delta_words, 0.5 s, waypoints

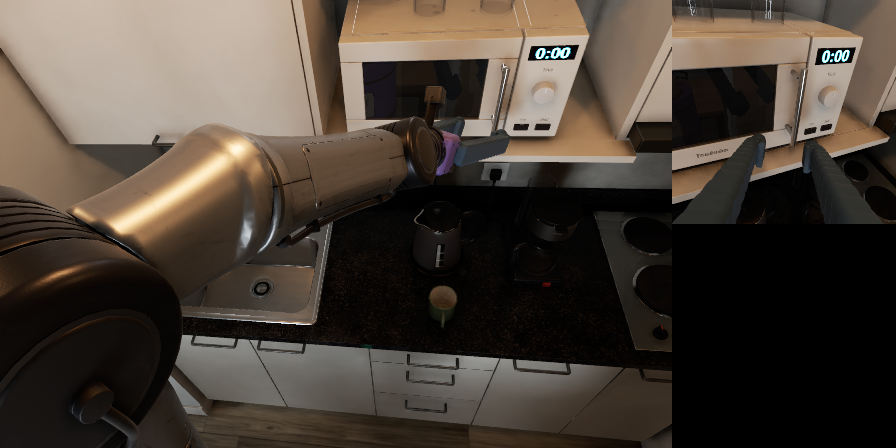R 218 608 709, 45 54 71, 84 2 -55, 62. Camera 1273, -8 77 64, 99 10 0

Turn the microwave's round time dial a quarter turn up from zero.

R right 70 up 19 near 24 tipaway 14 ccw 9 tipright 7
